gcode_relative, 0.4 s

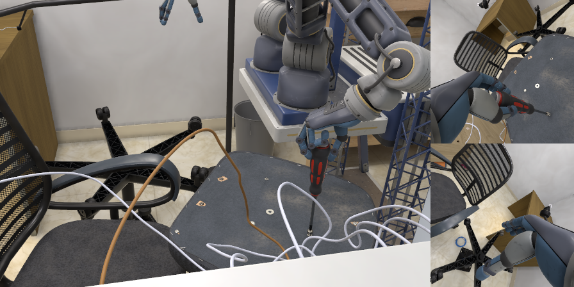R 521 8 951, 0 0 -100, 100 0 0, 81, tips 13 -10 103, 18 89 104, 3 90 105, -11 90 102. L 337 579 857, 4 -1 -100, -86 51 -4, 21, tips 12 -20 104, 20 -52 104, 4 -54 105, -8 -36 47. Camera 650 1224 1289, -16 -84 -51, -98 18 1

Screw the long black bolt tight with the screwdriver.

T1 G91 G1 X0.0 Y0.2 Z0.0
T2 G91 G1 X-2.5 Y0.0 Z0.7 A-0.3 B-0.5 C-37.6 S5.9
